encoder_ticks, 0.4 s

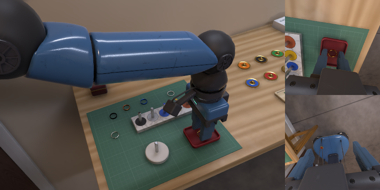R joints -16 14 99 0 -113 16, 495 -95 184, 0 0 -100, 0 -100 0, 94. L joints 6 32 43 0 -75 -2, 595 274 25, 0 0 -100, 8 -100 0, 26. Torso joints 845. Base. Camera 409 -35 489, 12 71 -69, 96 -26 -9
1863,2211,3176,2048,757,2233,94,2121,2407,2541,2048,1195,2027,26,845,0,0,2048

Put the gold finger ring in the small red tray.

1863,2211,3175,2048,757,2233,94,2121,2361,2761,2048,1023,2027,66,845,0,0,2048
